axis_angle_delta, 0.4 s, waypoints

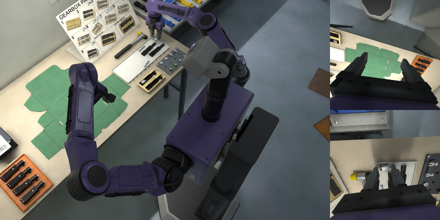R 627 -456 41, 0 0 -100, -100 -3 0, 35. L 427 189 310, 0 0 -100, 0 100 0, 94. Base. Camera -108 499 1260, 29 -41 -86, -82 -57 0

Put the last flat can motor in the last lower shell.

right position: 0.2 0.2 -1.2; rotation: 0.03 -0.05 -1.00 4.5
left position: 0.0 0.0 0.0
base: 0.0 0.0 0.0
